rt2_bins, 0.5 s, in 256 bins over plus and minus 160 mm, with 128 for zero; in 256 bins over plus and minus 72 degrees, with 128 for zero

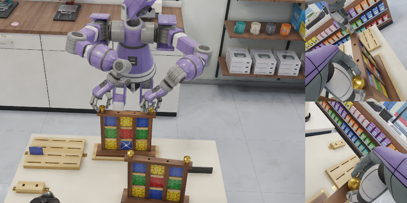R 559 -117 294, 0 -1 -100, 40 -91 1, 30, tips 15 24 125, 24 70 125, 6 70 125, -10 40 66. L 559 114 294, 1 0 -100, -17 98 0, 30, tips 15 -25 124, 24 -70 125, 6 -70 125, -10 -40 66. Base. Camera 2001 85 1367, -81 2 -58, -1 100 5

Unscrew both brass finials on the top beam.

0 128 128 128 128 128 128 175 128 128 128 128 128 128 128 128 128 128 128 128 128 128 128 128 128 128 175 128 128 128 128 128 128 128 128 128 128 128 128 128 128 128
